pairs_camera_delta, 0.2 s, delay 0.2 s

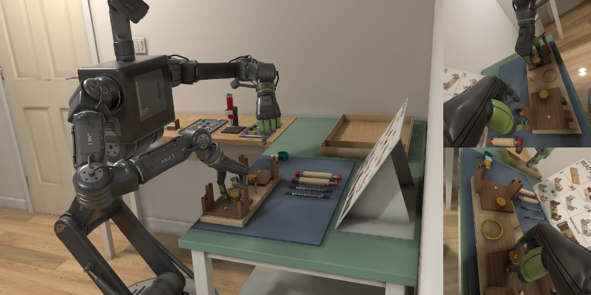R 37 137 1330, 9 94 32, 89 -22 39, 19, tips 15 23 125, 16 68 126, 7 45 69, -10 42 62, -21 41 56. L 138 -29 1464, 8 95 32, 6 -32 94, 19, tips 15 -23 124, 15 -71 126, 6 -43 74, -10 -40 66, -22 -39 60. Base. Camera 608, -9 -95 -31

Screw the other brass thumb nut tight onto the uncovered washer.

R: position x=+0 y=+0 z=+0 rotation rx=+0.0 ry=+0.0 rz=+0.1 grip=-15 thumb thumb_x=-16 thumb_y=+12 thumb_z=-1 index index_x=+16 index_y=-11 index_z=-1 middle middle_x=+0 middle_y=+0 middle_z=-1 ring ring_x=+0 ring_y=+0 ring_z=+0 little little_x=+0 little_y=+0 little_z=+0 | L: position x=+0 y=+0 z=+0 grip=-1 thumb thumb_x=-1 thumb_y=+0 thumb_z=+0 index index_x=+1 index_y=+0 index_z=+0 middle middle_x=+0 middle_y=+0 middle_z=+0 ring ring_x=+0 ring_y=+0 ring_z=+0 little little_x=+0 little_y=+0 little_z=+0 | base forward=+0 left=+0 turn_left=+0.0
